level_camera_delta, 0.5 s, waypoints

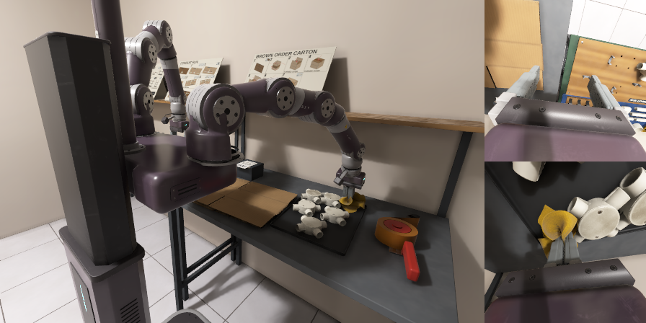R 441 412 839, 17 96 20, -76 0 64, 7. L -296 269 1085, 0 100 0, -77 0 64, 94. Base. Camera 456, 1 30 95, 100 -2 0

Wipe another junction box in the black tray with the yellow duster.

R482499464500500500499 L500500500500500500500 B500500500
